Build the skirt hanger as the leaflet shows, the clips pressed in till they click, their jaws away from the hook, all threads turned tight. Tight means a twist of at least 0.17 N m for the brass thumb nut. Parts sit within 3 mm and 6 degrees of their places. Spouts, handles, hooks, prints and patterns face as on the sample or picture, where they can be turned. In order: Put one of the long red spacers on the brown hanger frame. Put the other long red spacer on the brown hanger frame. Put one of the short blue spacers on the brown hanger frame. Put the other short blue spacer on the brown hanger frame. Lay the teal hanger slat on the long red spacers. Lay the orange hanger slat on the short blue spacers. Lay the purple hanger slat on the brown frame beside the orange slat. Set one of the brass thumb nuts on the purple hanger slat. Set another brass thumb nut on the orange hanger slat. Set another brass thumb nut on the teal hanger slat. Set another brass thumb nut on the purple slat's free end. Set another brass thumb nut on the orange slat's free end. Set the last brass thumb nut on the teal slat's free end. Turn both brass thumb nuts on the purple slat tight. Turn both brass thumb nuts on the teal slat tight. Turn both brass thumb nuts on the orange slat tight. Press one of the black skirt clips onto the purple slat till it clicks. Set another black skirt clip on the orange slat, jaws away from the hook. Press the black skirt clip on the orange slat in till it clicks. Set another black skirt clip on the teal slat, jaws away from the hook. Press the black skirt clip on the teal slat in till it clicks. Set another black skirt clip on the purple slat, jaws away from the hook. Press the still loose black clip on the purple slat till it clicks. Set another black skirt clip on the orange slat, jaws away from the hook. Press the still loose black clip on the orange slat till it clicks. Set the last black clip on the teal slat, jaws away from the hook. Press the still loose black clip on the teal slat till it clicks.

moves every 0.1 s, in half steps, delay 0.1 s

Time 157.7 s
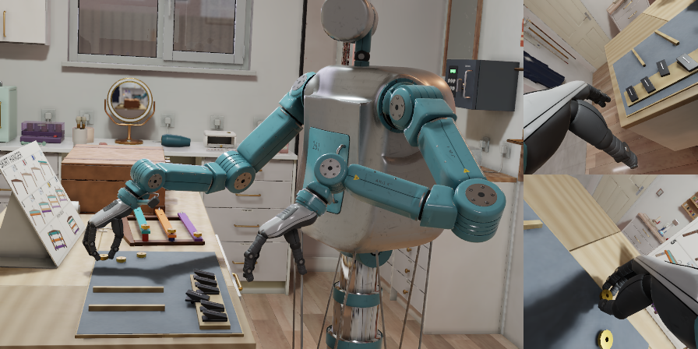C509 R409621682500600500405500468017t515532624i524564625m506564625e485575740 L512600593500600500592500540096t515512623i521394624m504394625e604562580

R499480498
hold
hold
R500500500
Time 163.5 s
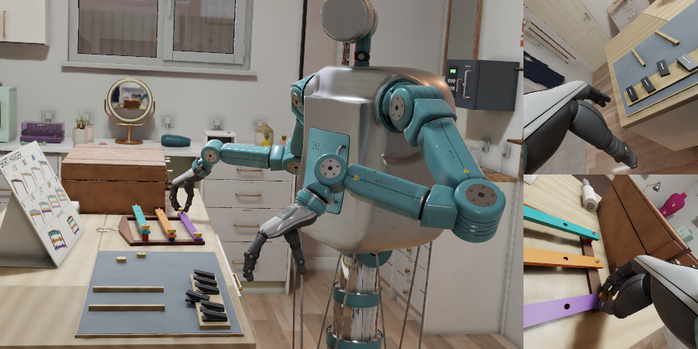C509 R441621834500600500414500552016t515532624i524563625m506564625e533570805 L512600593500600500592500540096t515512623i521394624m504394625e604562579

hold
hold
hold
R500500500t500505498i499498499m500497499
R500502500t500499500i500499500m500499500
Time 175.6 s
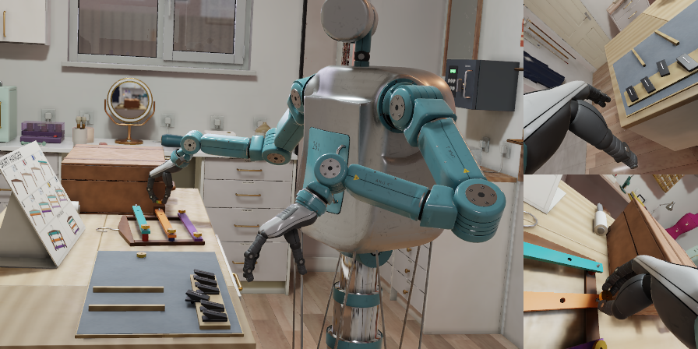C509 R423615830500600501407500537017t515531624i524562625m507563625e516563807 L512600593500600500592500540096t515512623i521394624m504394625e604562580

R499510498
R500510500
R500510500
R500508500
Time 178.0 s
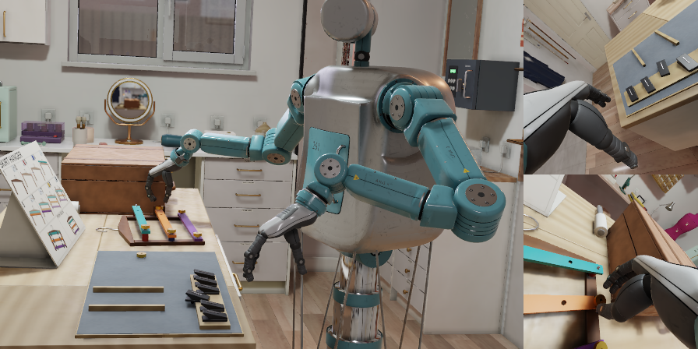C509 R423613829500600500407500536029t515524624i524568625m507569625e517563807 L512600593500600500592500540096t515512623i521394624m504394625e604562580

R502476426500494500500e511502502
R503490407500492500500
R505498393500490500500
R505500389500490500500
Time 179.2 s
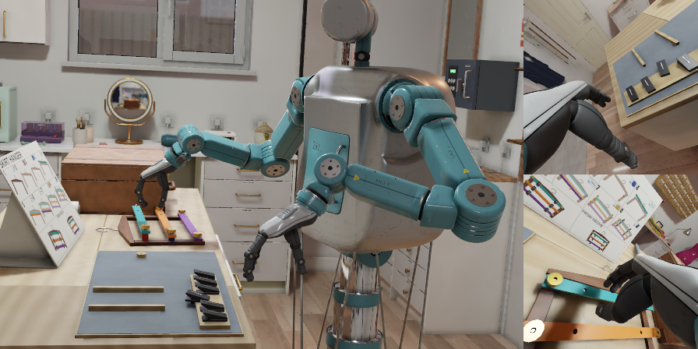C509 R426605767500600500402500519034t515522624i524571626m507571625e512572797 L512600593500600500592500540096t515512623i521394624m504394625e604562579

R505500387498492501500
R505500387498490501500
R505500387500490500500
R505500387499490498500
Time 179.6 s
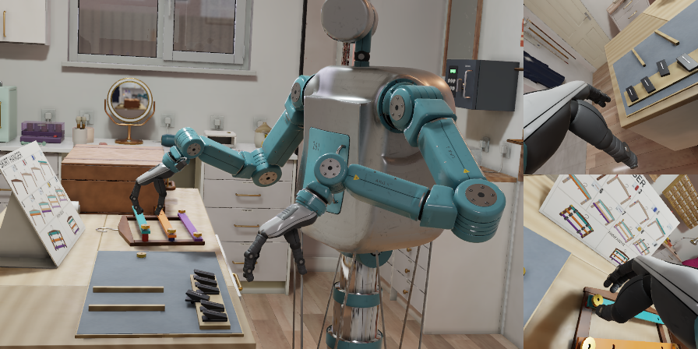C509 R427605743500600500401500512034t515522624i524571626m507571625e505578785 L512600593500600500592500540096t515512623i521394624m504394625e604562579

R505500389499490498500
R505502393500492500500
R504508409500492500500
R503516428498494501500
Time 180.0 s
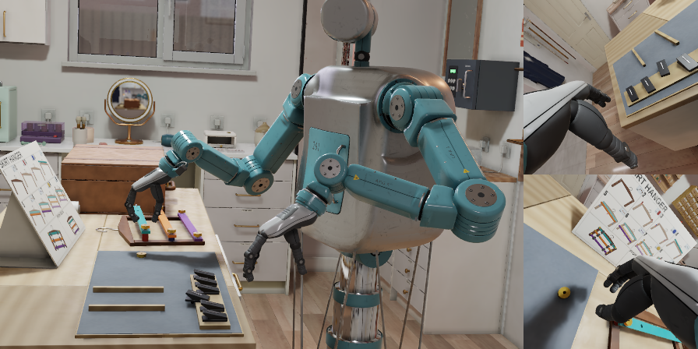C509 R428606723500600501400500506034t515522624i524571626m507571625e499581770 L512600593500600500592500540096t515512623i521394624m504394625e604562579

R502530454498496501500
R501542474e507506489
R500540489
R501530497
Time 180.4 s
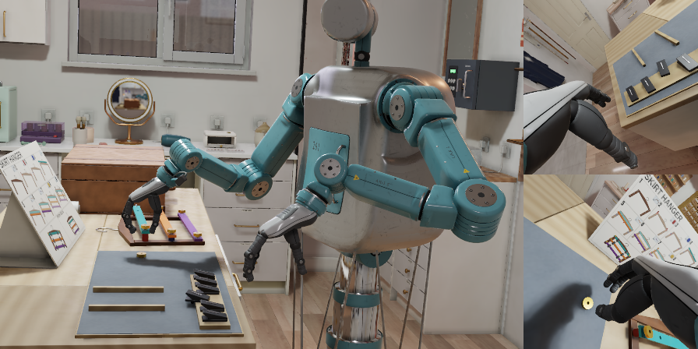C509 R428611709500600500400500503034t515522624i524571626m507571625e498583763 L512600593500600500592500540096t515512623i521394624m504394625e604562580

hold
hold
R498500501
hold
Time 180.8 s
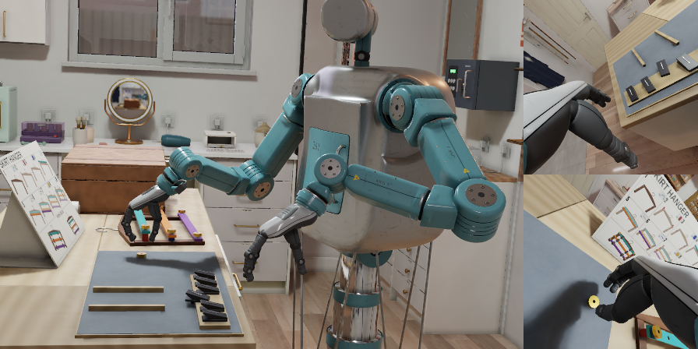C509 R428615709500600500400500503034t515522624i524571626m507571625e499584763 L512600593500600500592500540096t515512623i521394624m504394625e604562580

hold
R500506500
R499516498
R501528497
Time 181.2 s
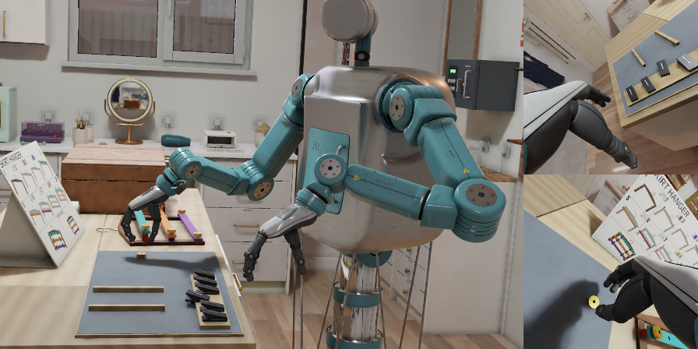C509 R428616709500600500400500503034t515522624i524571626m507571625e499584763 L512600593500600500592500540096t515512623i521394624m504394625e604562580

R500534496
R501534497
R501530497
R500524500
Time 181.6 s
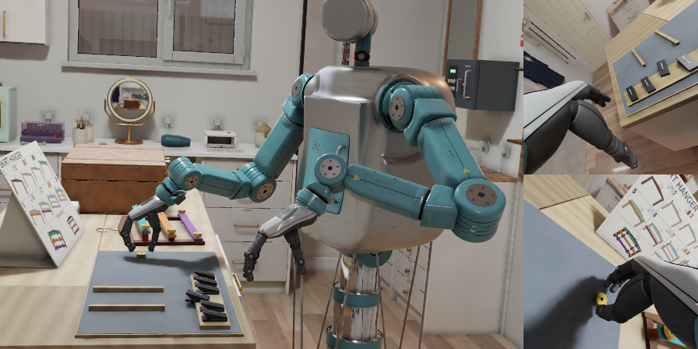C509 R428622708500600500400500503034t515522624i524571626m507571625e501585762 L512600593500600500592500540096t515512623i521394624m504394625e604562580

R500518500
R500510500
R500504500
Ri499501500
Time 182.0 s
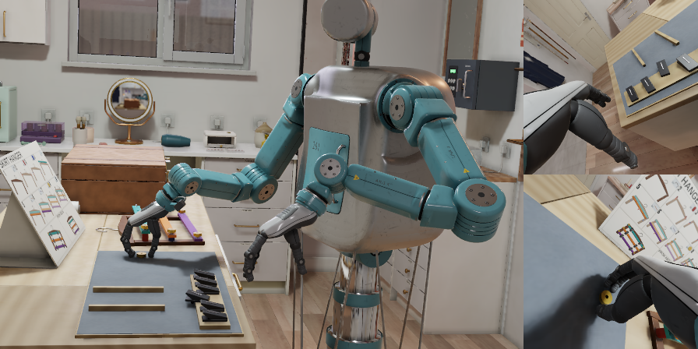C509 R428626708500600500400500503034t515522624i524571626m507571625e502585762 L512600593500600500592500540096t515512623i521394624m504394625e604562580

hold
Ri499501499
Rt500507500i500493500m500494500
Rt500512500i500488500m500489500
Rm500489500
Rt501506499i500498499m500497499
Rt501510497i499498499m499496498
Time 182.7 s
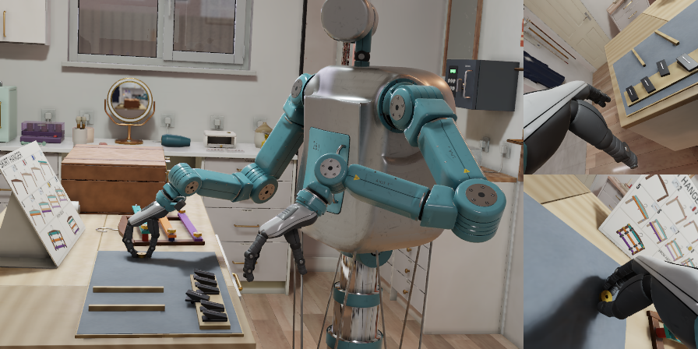C509 R428626708500600500400500503019t515529625i524562626m507563626e502585762 L512600593500600500592500540096t515512623i521394624m504394625e604562580

Rt502514495i499497498m499495497
R500496500i499495498
R500488500t501512497i499494498m500493497
R500474500t500511497
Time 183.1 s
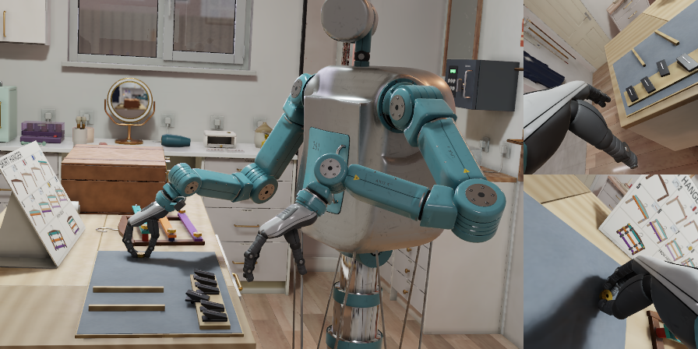C509 R428626708500600500400500503017t516532624i523563625m506564625e502585762 L512600593500600500592500540096t515512623i521394624m504394625e604562580

R500460500
R500458500
R500466500
R499480498
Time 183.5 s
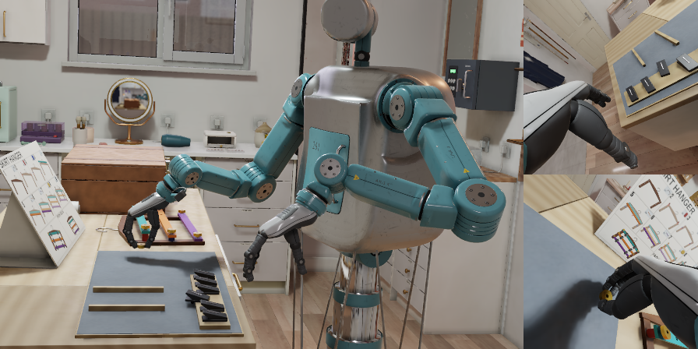C509 R428619708500600500400500503017t515531624i523563625m506564625e500585762 L512600593500600500592500540096t515512623i521394624m504394625e604562580

hold
hold
R500498500
hold
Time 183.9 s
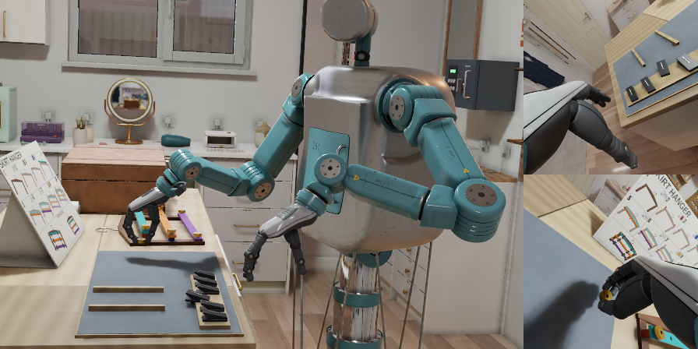C509 R428616708500600500400500503017t515531624i523563625m506564625e500584762 L512600593500600500592500540096t515512623i521394624m504394625e604562580

hold
R500494500
R500484500
R500468500t499511497
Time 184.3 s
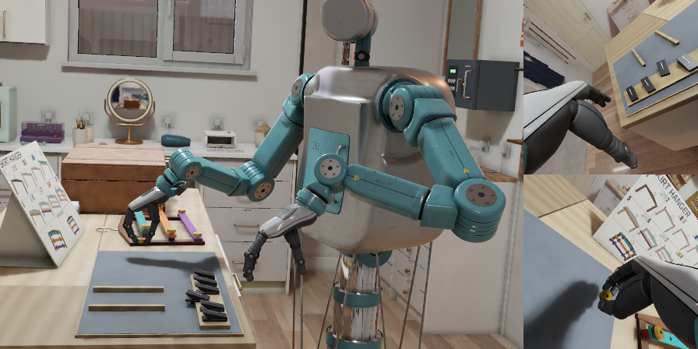C509 R428616708500600500400500503017t515531624i523563625m506564625e499584762 L512600593500600500592500540096t515512623i521394624m504394625e604562580

R500456500
R500450500
R500452500e479486501
R500462500
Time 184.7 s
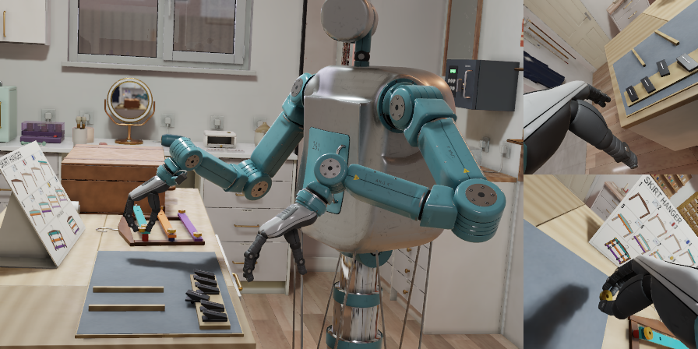C509 R428609708500600500400500503017t514531624i523562625m506564625e497583761 L512600593500600500592500540096t515512623i521394624m504394625e604562580

R500476500
R500490500
hold
R500500500
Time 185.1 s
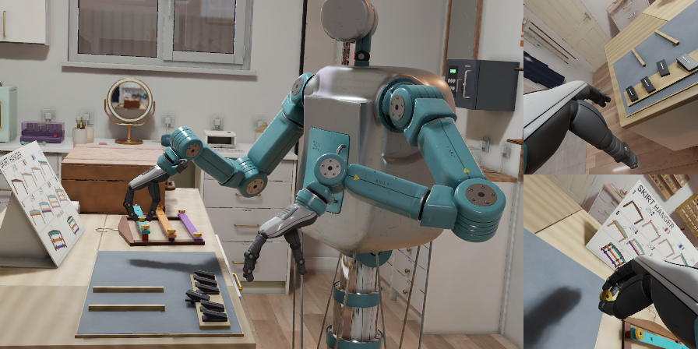C509 R428602708500600500400500503017t514531624i523562625m506564625e494581761 L512600593500600500592500540096t515512623i521394624m504394625e604562580

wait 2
B500498499
B499490495
B497479490
B495467485
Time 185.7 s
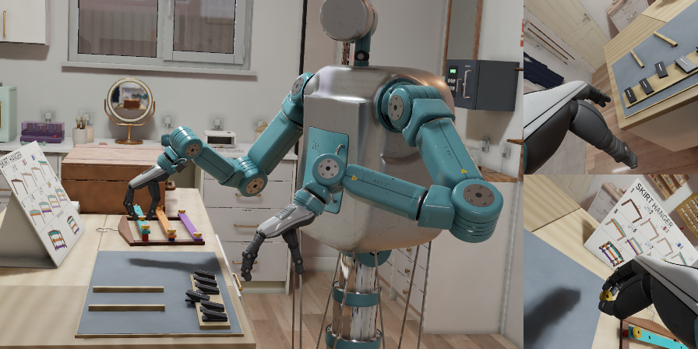C509 R428602710500600500400500503017t514531624i523562625m506564625e494581763 L511600594500600501592500539096t515512623i521394624m504394625e602562581

B493457480
B492449476
B491443473
B490438471
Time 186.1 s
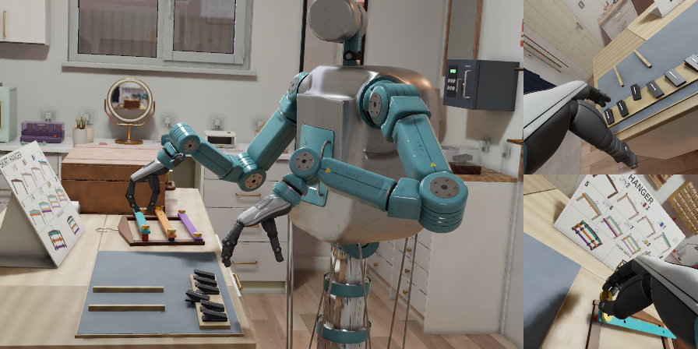C509 R424602740500600500401500510017t514531624i523562625m506564625e494581785 L499600619500600500594500533096t515512623i521394624m504394625e591562596

B489436470
B489435470
B490437470
B491441472
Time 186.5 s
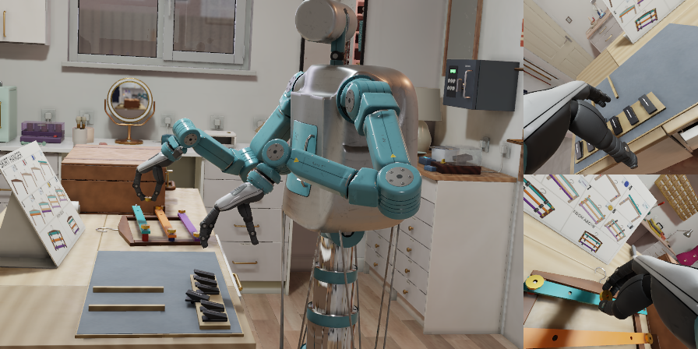C509 R422602781500600500402500519017t514531624i523562625m506564625e495581818 L486600654500600500597500524096t515512623i521394624m504394625e575562622

B491446474
B492453478
B494462482
B496472487
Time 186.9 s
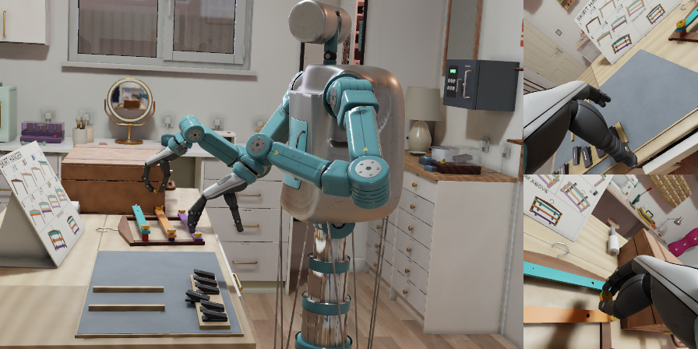C509 R422602811500600500403500526017t514531624i523562625m506564625e499581848 L478600680500600500598500518096t515512623i521394624m504394625e564562646

B498483492
hold
hold
B500500500
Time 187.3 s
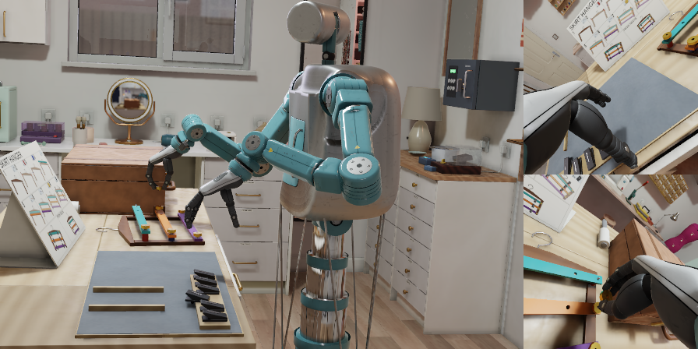C509 R423602824500600500404500528017t514531624i523562625m506564625e501581858 L475599691500600500599500515096t515512623i521394624m504394625e560562654

R492502501500498500500
R483504506500494500500
R468506506500486500500t501512496i500496499m500493497
R452508503500480500500
